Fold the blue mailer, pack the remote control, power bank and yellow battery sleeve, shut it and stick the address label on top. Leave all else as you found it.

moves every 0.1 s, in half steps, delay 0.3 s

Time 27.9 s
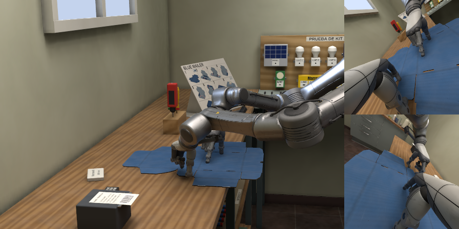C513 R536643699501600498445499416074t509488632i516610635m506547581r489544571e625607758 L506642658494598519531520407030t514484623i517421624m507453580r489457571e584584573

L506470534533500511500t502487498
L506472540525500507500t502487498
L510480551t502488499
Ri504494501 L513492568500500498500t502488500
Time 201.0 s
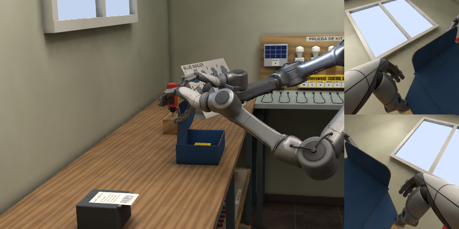C513 R513594754425564486437424488057t512513634i525586635m507585635r489587632e637585816 L497595679436565542553576464057t512487634i525414636m507414635r489413631e603616595

R508490459500492500500 L524488533502508500500
R504488458500490500500 L519488536500510500500
R500490459 L515492536
R496494460t500502500e473500480 L511496535
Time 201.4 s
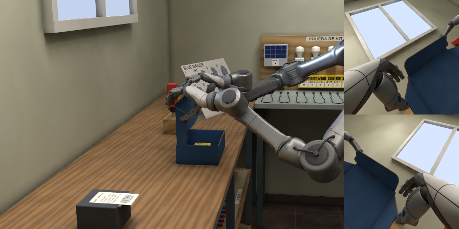C513 R516594749425564486437424488053t513517634i525586635m507585635r489587632e637584815 L503594683436564543553577464054t513484634i525414636m507414635r489413631e605618597

R495496464e475502481 L510496534t500498500i500501500
R497498473t500503501e481504484 L509498528
R499498485e490504490
Re495502495
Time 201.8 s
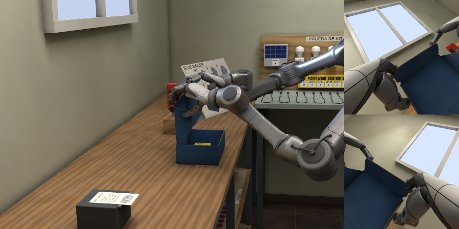C513 R516593742426565483437424485053t513516633i525586635m507585635r489587632e633584813 L505593689438564545551577461053t513483634i525413636m507414635r489413631e603618600

hold
R502498498 L502498500
hold
R513500494 L513500498t500498500
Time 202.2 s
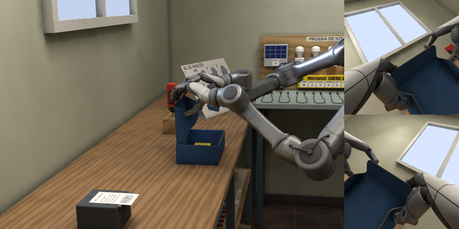C513 R515593737426565483437424485053t513516634i525586635m507585635r489587632e631584811 L506593694438564545551577461053t513483634i525414636m507414635r489413631e603619603

R531506490t500502499 L531506496
R544512486 L546512493
R547516487e521518506 L550518494t500499500
R543522488e522520504 L546522493
R539528489t500501500e522524502 L542530494
